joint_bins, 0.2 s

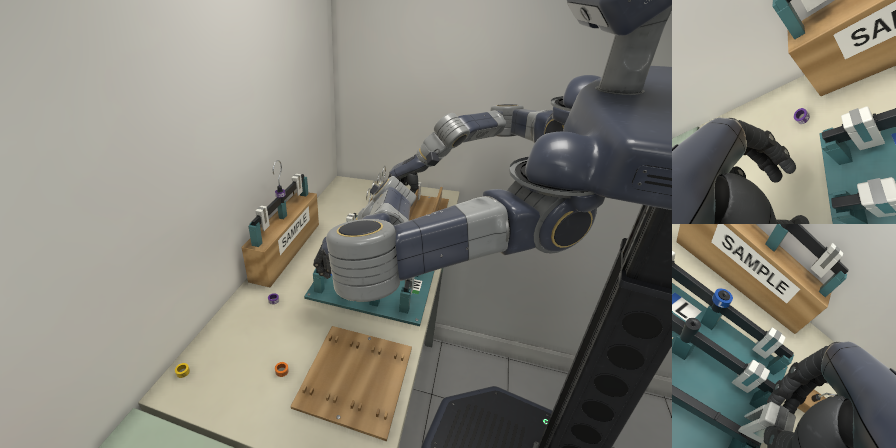R joints 46 78 -88 119 49 -79 61, 454 -109 162, -1 0 -100, 98 20 -1, 13, tips 15 32 124, 24 59 126, 7 60 125, -10 42 56, -22 41 51. L joints 47 87 -105 115 43 -85 106, 469 205 117, 3 -1 -100, -86 -51 -2, 38, tips 15 -20 125, 24 -73 126, 6 -74 125, -10 -40 66, -22 -39 59. Torso joints 590. Base. Camera 66 819 698, 47 -71 -52, -84 -53 -3

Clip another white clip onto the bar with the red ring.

117 124 123 127 119 125 138 1 128 128 128 128 128 128 128 128 128 128 128 128 128 128 128 143 133 127 111 134 144 114 103 128 128 128 128 128 128 128 128 128 128 128 128 128 128 128 126 128 128 128
